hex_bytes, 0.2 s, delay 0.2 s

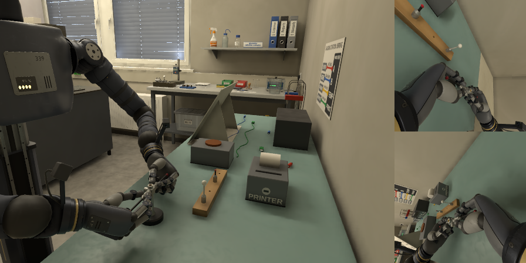R -119 315 495, 39 9 92, 83 39 -39, 4, tips 15 36 124, 23 55 125, 6 56 126, -10 40 61, -21 40 54. L -98 315 557, -19 -1 -98, -83 -53 17, 4, tips 15 -36 124, 23 -53 125, 7 -56 125, -10 -43 56, -22 -42 51. Camera 1244, 1 29 96, 100 -2 0

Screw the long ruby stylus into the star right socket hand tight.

8068097F67E47FD990FFF80583B7EB8047EA7F48027E07DE80180C7ED7FF80F7F4800800800800800800FFF800800800800800800800800800800800800800800800
